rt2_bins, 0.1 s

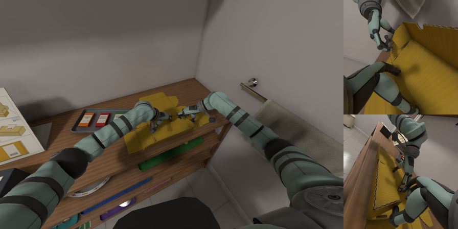R 512 -196 907, 8 16 -98, 39 90 18, 26, tips 13 13 90, 13 66 91, 5 37 62. L 539 -81 872, 16 4 -99, -37 93 -2, 81, tips 13 11 102, 18 -89 104, 3 -89 105. Base. Head -13 43. Camera 111 -20 1420, 66 -17 -74, -23 -97 2

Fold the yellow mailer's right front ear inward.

0 123 134 127 128 129 142 176 128 128 128 128 128 128 128 128 128 128 128 128 128 128 128 26 128 128 128 128 128 128 128 128 128 128 128 128 128 128
